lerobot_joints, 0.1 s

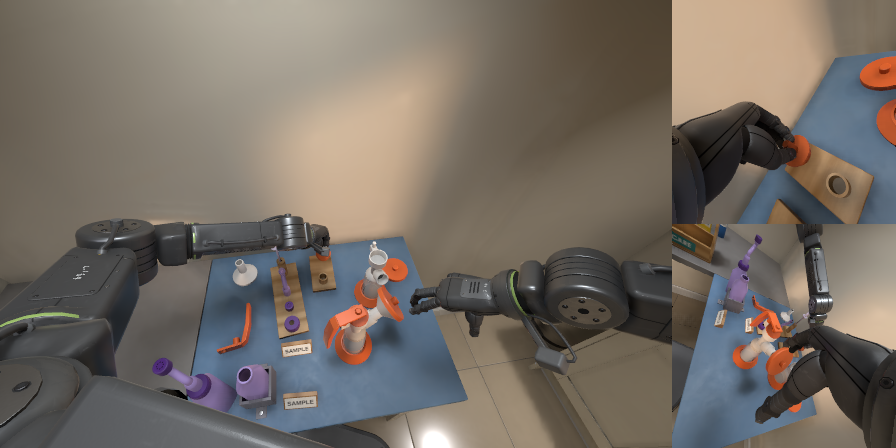R joints 107 63 -125 138 86 -34 -7, 341 -118 278, -1 1 -100, 21 98 1, 81, tips 12 -11 103, 20 89 104, 6 89 105, -8 33 55, -18 33 50. L joints 57 43 -90 91 31 -43 67, 555 165 94, -1 -9 -100, -99 11 0, 4, tips 13 -31 104, 20 -49 105, 5 -47 105, -8 -35 47, -18 -35 43. Torso joints 919. Base. Camera 130 19 726, 63 16 -76, 24 -97 0
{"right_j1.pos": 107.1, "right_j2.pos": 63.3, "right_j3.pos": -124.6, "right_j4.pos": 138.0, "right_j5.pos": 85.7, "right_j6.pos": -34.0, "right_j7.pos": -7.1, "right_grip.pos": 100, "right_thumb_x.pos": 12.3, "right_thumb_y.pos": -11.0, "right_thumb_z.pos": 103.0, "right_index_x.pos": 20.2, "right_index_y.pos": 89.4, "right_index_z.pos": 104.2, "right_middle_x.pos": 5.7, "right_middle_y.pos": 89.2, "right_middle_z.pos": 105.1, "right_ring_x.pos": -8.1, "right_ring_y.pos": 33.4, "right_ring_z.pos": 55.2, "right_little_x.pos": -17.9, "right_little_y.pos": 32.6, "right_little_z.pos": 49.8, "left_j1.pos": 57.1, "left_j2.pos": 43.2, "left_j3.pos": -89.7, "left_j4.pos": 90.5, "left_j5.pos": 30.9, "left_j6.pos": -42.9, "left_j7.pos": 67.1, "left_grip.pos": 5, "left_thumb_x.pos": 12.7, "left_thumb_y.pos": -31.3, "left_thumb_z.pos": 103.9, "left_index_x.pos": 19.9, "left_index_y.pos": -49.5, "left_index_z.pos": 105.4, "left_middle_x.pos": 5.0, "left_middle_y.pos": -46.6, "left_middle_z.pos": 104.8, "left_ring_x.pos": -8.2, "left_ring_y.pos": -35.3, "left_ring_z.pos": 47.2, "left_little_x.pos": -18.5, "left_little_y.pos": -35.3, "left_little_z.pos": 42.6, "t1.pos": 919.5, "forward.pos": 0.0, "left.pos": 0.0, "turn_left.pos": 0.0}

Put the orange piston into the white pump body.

{"right_j1.pos": 107.2, "right_j2.pos": 63.3, "right_j3.pos": -124.6, "right_j4.pos": 137.9, "right_j5.pos": 85.7, "right_j6.pos": -34.0, "right_j7.pos": -7.2, "right_grip.pos": 100, "right_thumb_x.pos": 12.4, "right_thumb_y.pos": -11.0, "right_thumb_z.pos": 103.1, "right_index_x.pos": 20.1, "right_index_y.pos": 89.5, "right_index_z.pos": 104.5, "right_middle_x.pos": 5.7, "right_middle_y.pos": 89.4, "right_middle_z.pos": 105.1, "right_ring_x.pos": -8.2, "right_ring_y.pos": 33.1, "right_ring_z.pos": 54.5, "right_little_x.pos": -17.5, "right_little_y.pos": 32.7, "right_little_z.pos": 49.1, "left_j1.pos": 62.6, "left_j2.pos": 45.4, "left_j3.pos": -89.0, "left_j4.pos": 99.2, "left_j5.pos": 38.4, "left_j6.pos": -48.1, "left_j7.pos": 62.4, "left_grip.pos": 0, "left_thumb_x.pos": 13.2, "left_thumb_y.pos": -41.3, "left_thumb_z.pos": 100.4, "left_index_x.pos": 18.9, "left_index_y.pos": -43.0, "left_index_z.pos": 102.8, "left_middle_x.pos": 5.0, "left_middle_y.pos": -42.0, "left_middle_z.pos": 102.6, "left_ring_x.pos": -8.2, "left_ring_y.pos": -35.9, "left_ring_z.pos": 47.2, "left_little_x.pos": -18.2, "left_little_y.pos": -35.3, "left_little_z.pos": 42.5, "t1.pos": 919.4, "forward.pos": 0.0, "left.pos": 0.0, "turn_left.pos": 0.0}
